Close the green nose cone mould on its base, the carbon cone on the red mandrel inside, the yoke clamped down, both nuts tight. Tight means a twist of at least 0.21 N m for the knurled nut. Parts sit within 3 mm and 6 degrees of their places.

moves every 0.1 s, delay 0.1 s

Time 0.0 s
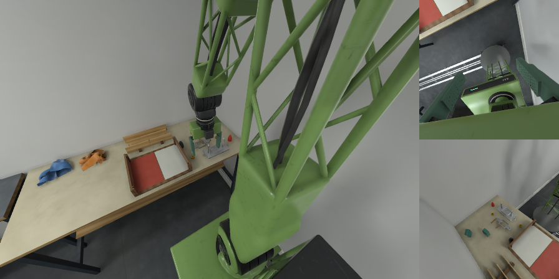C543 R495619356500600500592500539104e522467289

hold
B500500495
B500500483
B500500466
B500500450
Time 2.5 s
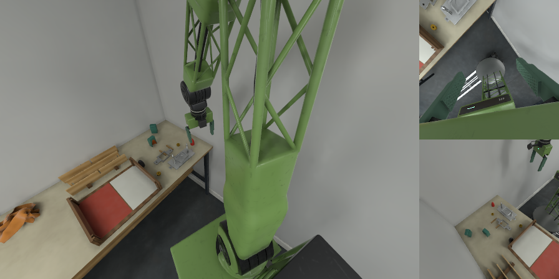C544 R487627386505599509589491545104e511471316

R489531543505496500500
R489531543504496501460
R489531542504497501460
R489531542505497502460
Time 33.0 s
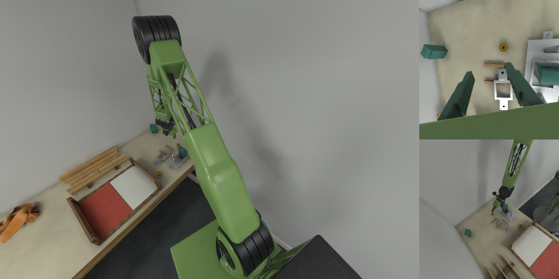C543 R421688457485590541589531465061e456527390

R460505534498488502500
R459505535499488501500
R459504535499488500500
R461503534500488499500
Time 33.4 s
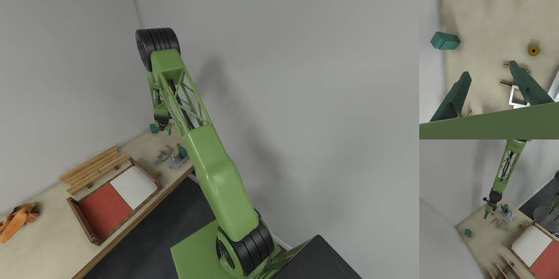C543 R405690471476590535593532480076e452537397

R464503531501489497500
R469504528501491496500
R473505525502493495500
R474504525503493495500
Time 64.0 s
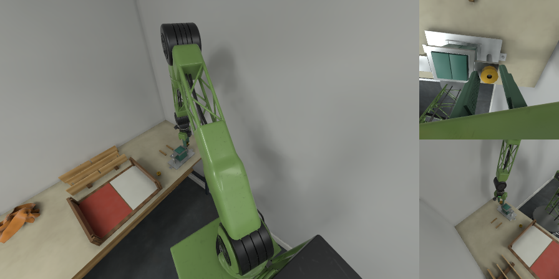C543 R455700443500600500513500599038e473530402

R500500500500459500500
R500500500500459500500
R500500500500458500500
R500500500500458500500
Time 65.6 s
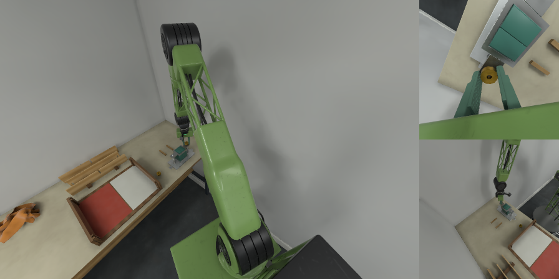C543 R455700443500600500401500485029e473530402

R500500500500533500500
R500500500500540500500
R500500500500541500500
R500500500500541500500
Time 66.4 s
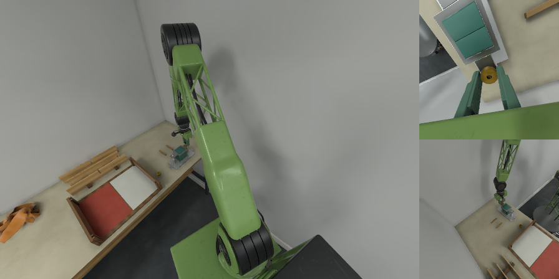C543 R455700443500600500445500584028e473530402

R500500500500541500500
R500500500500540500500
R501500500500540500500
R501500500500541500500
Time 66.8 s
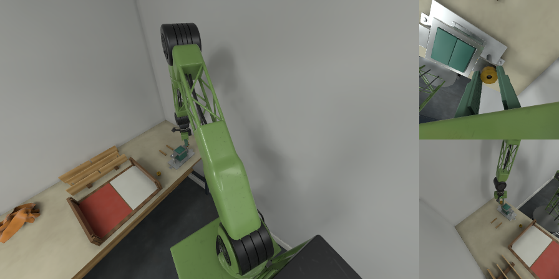C543 R455700443500600500495500600028e473530402

R501500500500541500500
R500500499500540500500
R500500499500540500500
R500500499500541500500
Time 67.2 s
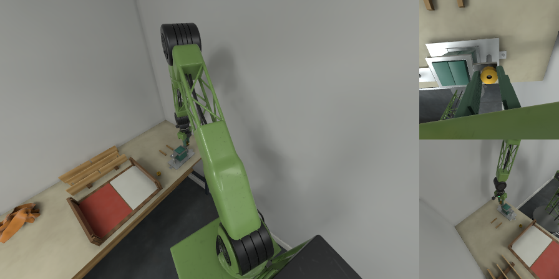C543 R455700443500600500553500585028e473530402

R501500499500541500500
R501500499500540500500
R500500499500540500500
R500500499500541500500
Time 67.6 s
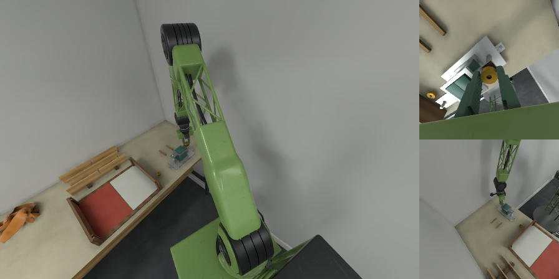C543 R455700443500600500592500540028e473530402

R500500499499541500500
R500500499500540500500
R500500499500540500500
R500500499500541500500
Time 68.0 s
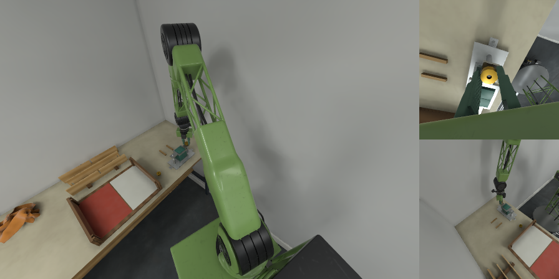C543 R455700443500600501598500481028e473530402

R500500499499541500500
R500500499499540500500
R500500499500540500500
R500500499500541500500
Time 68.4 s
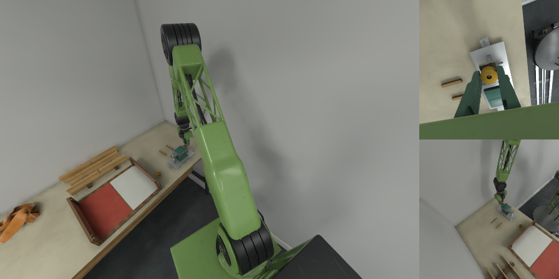C543 R455700443500600500570500429028e473530402

R500500499500541500500
R500500499500540500500
R499500499500540500500
R499500499500541500500
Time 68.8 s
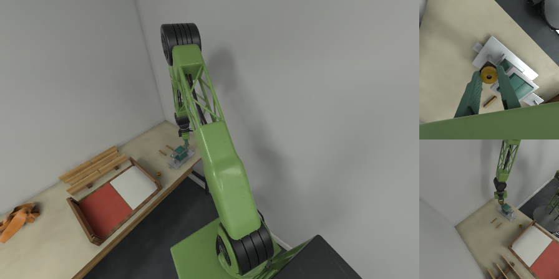C543 R455700443500600500517500401028e473530402

R500500500500541500500
R500500500500540500500
R500500500500540500500
R499500500500540500500
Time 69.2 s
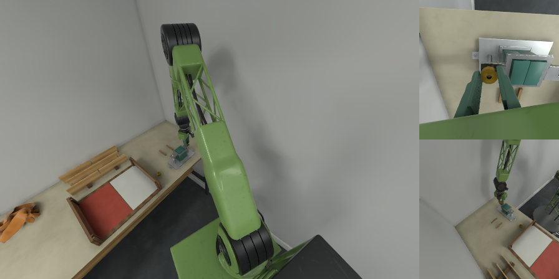C543 R455700443500600500451500413028e473530402

R499500500500537500515
R499500500500524500509
R500500500500510500500
R500500500500500500500
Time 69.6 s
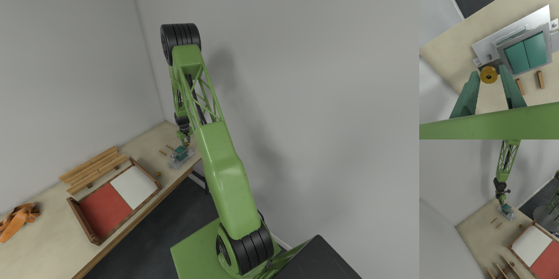C543 R455700443500600500423500436038e473530402

R500500500500491500500
R500500500500476500500
R500500500500464500500
R500500500500459500500
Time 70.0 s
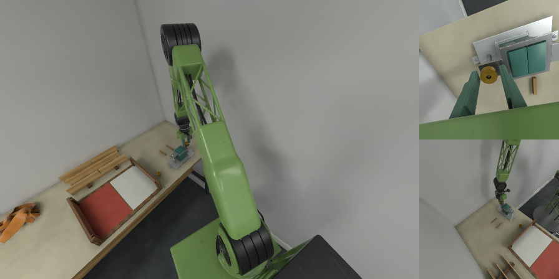C543 R455700443500600500447500416038e473530402

R500500500500459500500
R500500500500459500500
R500500500500458500500
R500500500500458500500
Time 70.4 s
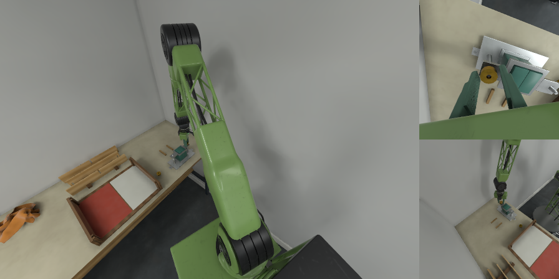C543 R455700443500600500506500400038e473530402

R500500500500459500500
R500500500500459500500
R500500500500458500500
R500500500500458500500
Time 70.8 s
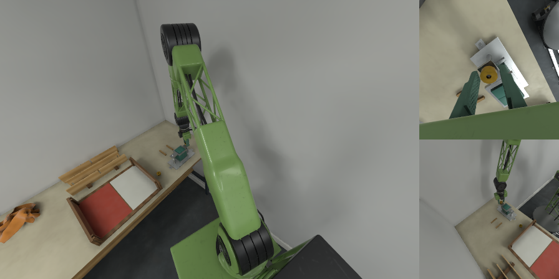C543 R455700443500600500563500422038e473530402

R500500500500459500500
R500500500500459500500
R500500500500458500500
R500499500500458500500
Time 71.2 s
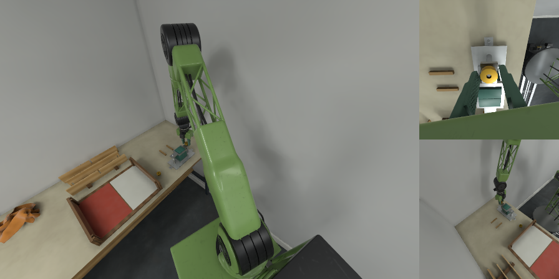C543 R455700443500600500596500473038e473530402

R500500500500459500500
R500500500500459500500
R500500500500458500500
R500500500500458500500
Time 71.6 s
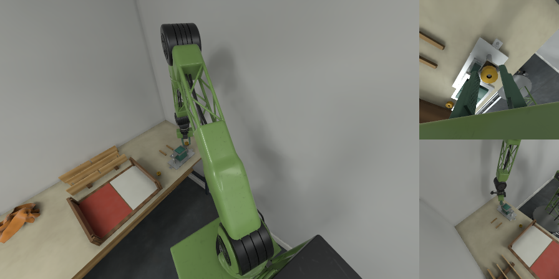C543 R455700443500600500594500534038e473530402

R500500500500459499500
R500500500500459499500
R500500500500458500500
R501500500500458500500
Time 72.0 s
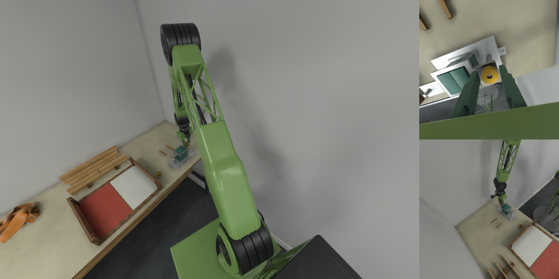C543 R455700443500600500557500582038e473530402

R500500500500459500500
R499500500500459500500
R500500500500458500500
R500500500500458500500
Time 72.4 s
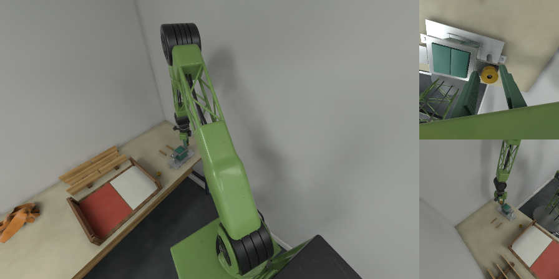C543 R455700443500600500506500600038e473530402

R500500500500459500500
R500500500500459500500
R500500500500458500500
R500500500500458500500
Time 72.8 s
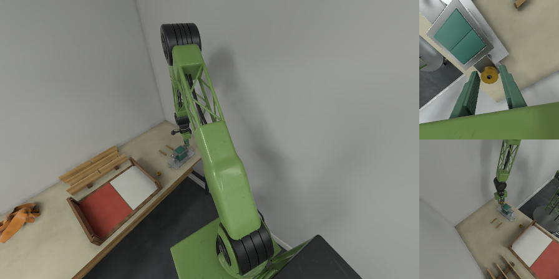C543 R455700443500600500440500580038e473530402

R500500500500459500500
R500500500500459500500
R500500500500458500500
R500500500500458500500
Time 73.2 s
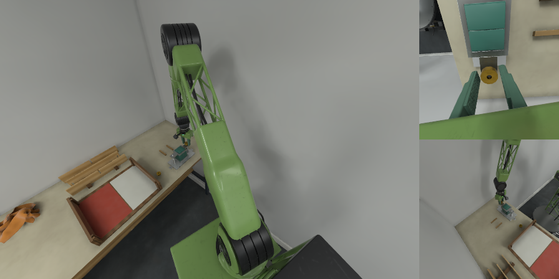C543 R455700443500600500405500531038e473530402

R500500500500459500483
R500500500500470500500
R500500500500483500500
R500500500500493500500
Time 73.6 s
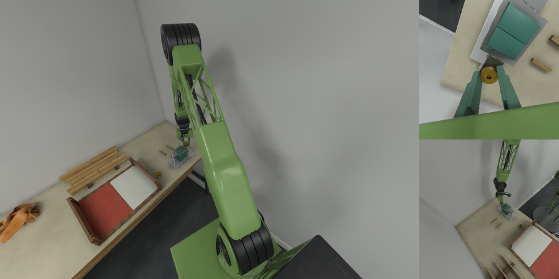C543 R455700443500600500401500486029e473530402

hold
hold
R500500500500517500490
R500500500500534500500
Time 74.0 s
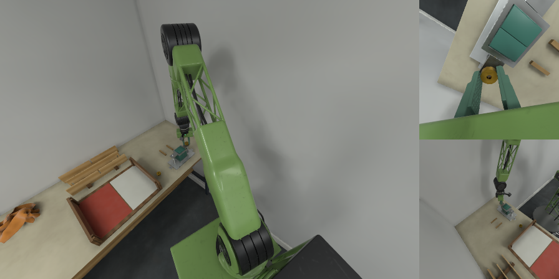C543 R455700443500600500400500494028e473530402

R500500500500540500500
R500500500500540500500
R500500500500541500500
R500500500500541500500
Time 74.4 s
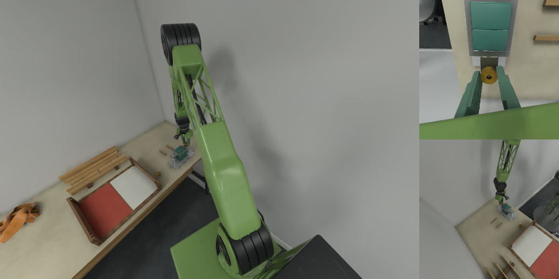C543 R455700443500600500414500552028e473530402

R500500500500540500500
R500500500500540500500
R501500500500541500500
R501500500500541500500
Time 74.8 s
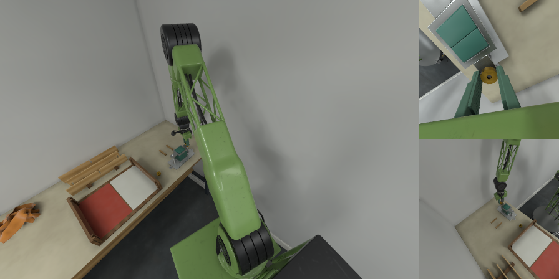C543 R455700443500600500459500591028e473530402

R501500500500540500500
R501500500500540500500
R501500500500541500500
R501500499500541500500
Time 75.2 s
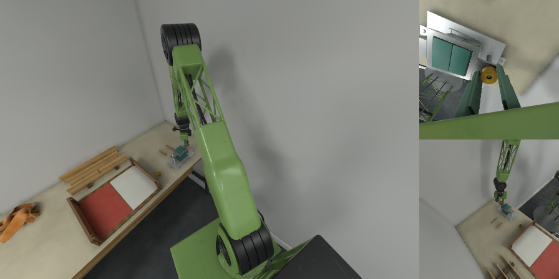C543 R455700443500600500518500598028e473530402

R501500499500540500500
R501500499500540500500
R501500499499541500500
R501500499499541500500
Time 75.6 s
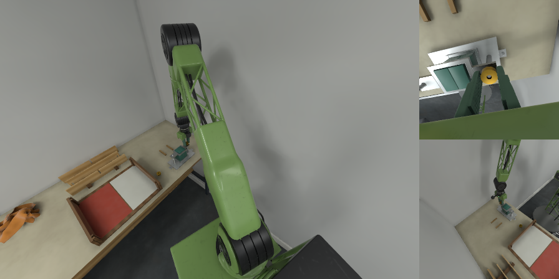C543 R455700443500600500571500571028e473530402

R501500499500540500500
R500500499500540500500
R500500499499541500500
R500500499499541500500
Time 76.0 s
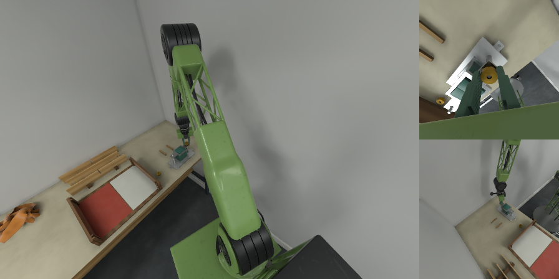C543 R455700443500600500598500518028e473530402

R500500499500540500500
R500500499500540500500
R500500499500541500500
R500500499500541500500
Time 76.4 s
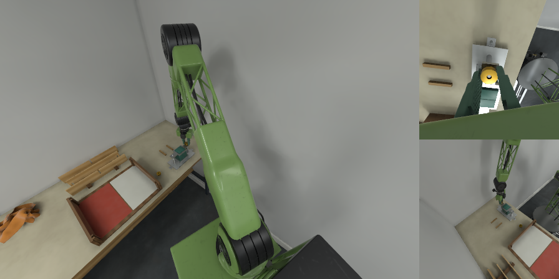C543 R455700443500600500591500459028e473530402

R500500499500540500500
R500500499500540500500
R500500499500540500500
R499500499500540500500
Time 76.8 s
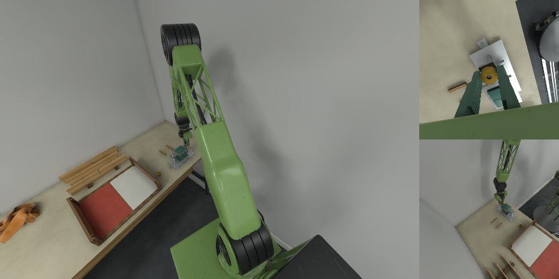C543 R455700443500600500552500415028e473530402

R499500499500541500500
R499500499500541500500
R499500499500540500500
R499500500500540500500
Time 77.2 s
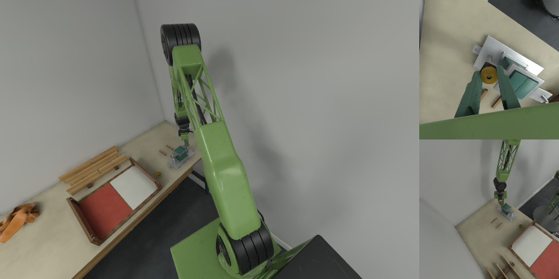C543 R455700443500600500494500400028e473530402

R499500500500541500500
R499500500500541500500
R499500500500540500500
R499500500500536500515
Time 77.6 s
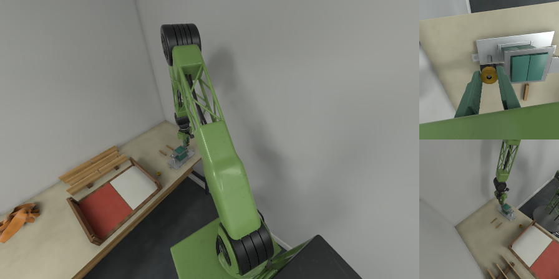C543 R455700443500600500438500421028e473530402

R499500500500524500510
R499500500500510500500
R500500500500500500500
R500500500500491500500
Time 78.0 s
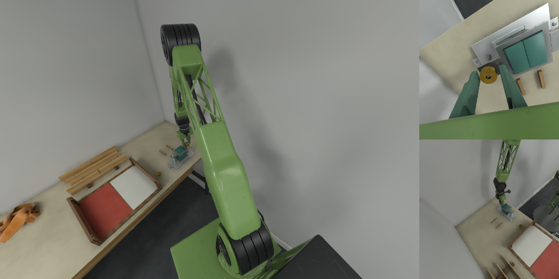C543 R455700443500600500423500436038e473531402

R500500500500476500500
R500500500500464500500
R500500500500459500500
R500500500500458500500
